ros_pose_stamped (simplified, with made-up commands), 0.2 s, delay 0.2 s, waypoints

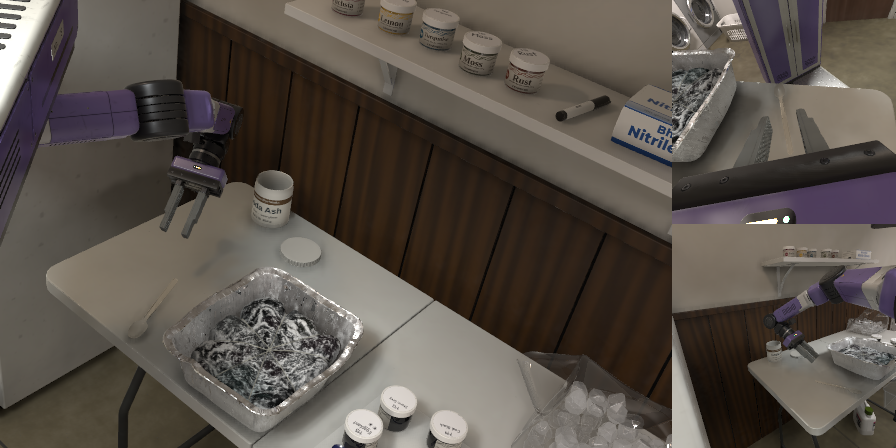R 510 -407 129, -75 31 -58, 38 93 0, 36. Camera -867 -441 1148, 80 -17 -57, -10 -98 15
pose: {position: {x: 0.5096, y: -0.4071, z: 0.1294}, orientation: {x: -0.170, y: -0.873, z: -0.090, w: 0.448}}
gripper: {position: 0.0358}

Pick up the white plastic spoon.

pose: {position: {x: 0.5065, y: -0.4113, z: 0.0712}, orientation: {x: -0.174, y: -0.853, z: -0.099, w: 0.482}}
